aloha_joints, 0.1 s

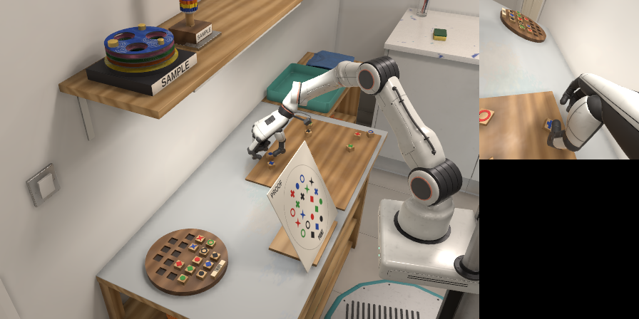R joints 44 43 85 32 60 -122, 615 -343 826, 1 0 -100, 86 51 1, 27, tips 24 33 155, 23 100 156, 9 61 105, -14 58 93, -30 55 84. Torso joints 485. Base. Camera 368 1173 1971, 18 -78 -60, -98 -22 -2
[0.764, 0.751, 1.479, 0.562, 1.054, -2.126, 0.20, 0.024, 0.033, 0.155, 0.023, 0.100, 0.156, 0.009, 0.061, 0.105, -0.014, 0.058, 0.093, -0.030, 0.055, 0.084, 0.485, 0.000, 0.000, 0.000]

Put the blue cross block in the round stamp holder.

[0.797, 0.779, 1.460, 0.535, 1.083, -2.173, 0.20, 0.023, 0.033, 0.155, 0.023, 0.100, 0.156, 0.008, 0.061, 0.105, -0.014, 0.058, 0.094, -0.030, 0.055, 0.084, 0.485, 0.000, 0.000, 0.000]
